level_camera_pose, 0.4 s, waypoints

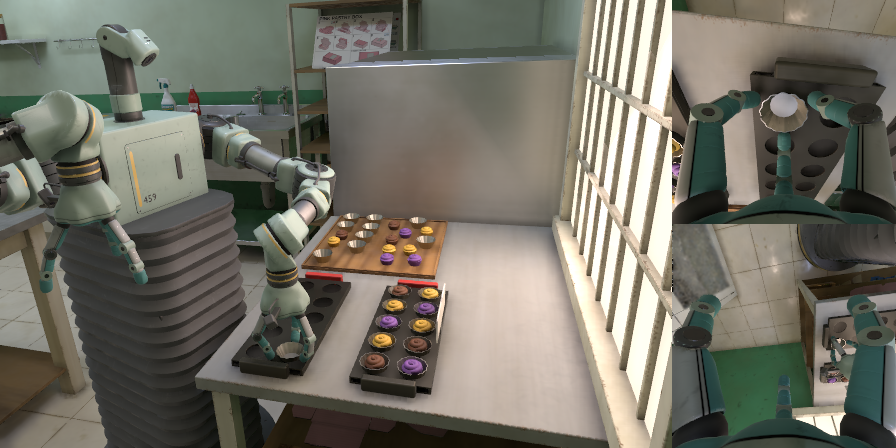R -399 345 756, 0 100 0, 81 0 59, 142, tips 0 -82 147, 71 41 147, -71 41 147. L -123 591 873, 0 100 0, -95 0 -33, 62, tips 0 39 147, 34 -19 147, -34 -19 147. Base. Camera 623, -2 35 94, 100 5 0
R400586439500600500581500559142t500500500i500500500m500500500 L469648468500600500405500467062t500500500i500500500m500500500 B500500500

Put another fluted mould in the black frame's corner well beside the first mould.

L470636473500600500405500467066t500502500i501499500m498499500
